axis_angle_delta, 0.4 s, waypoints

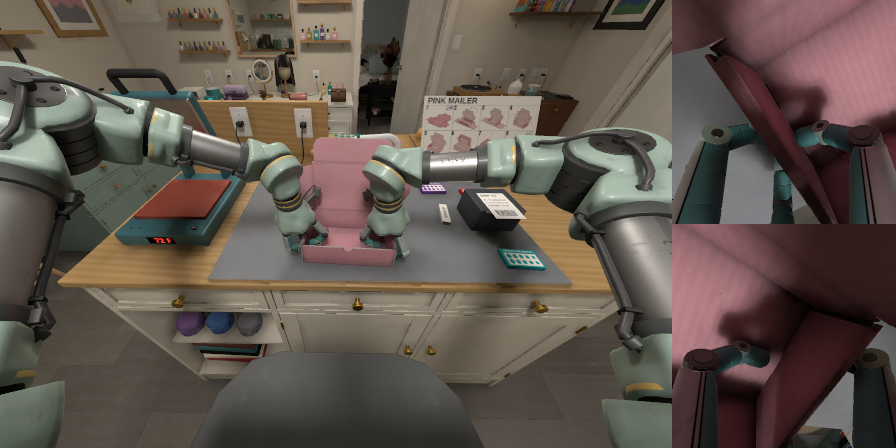R 518 -128 878, 11 -17 -98, -7 -98 16, 38, tips 0 -25 131, 24 14 132, -24 14 133. L 519 91 876, 10 -12 -99, -4 -99 11, 7, tips 0 20 130, 13 -2 128, 1 -2 129. Base. Head 1 41. Camera 110 2 1310, 75 1 -66, 2 -100 0

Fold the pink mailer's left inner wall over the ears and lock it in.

right position: 0.0 0.1 -0.4; rotation: -0.89 0.36 0.27 0.4; gripper: 4.6; thumb: 0.0 -1.1 0.6; index: 0.1 0.0 0.0; middle: 0.0 -0.1 0.0
left position: 0.1 -0.1 0.1; rotation: 0.96 -0.14 -0.23 0.7; gripper: 0.8; thumb: 0.0 -1.6 -0.9; index: -2.1 0.7 -1.4; middle: 1.9 1.4 -1.9
base: 0.0 0.0 0.0
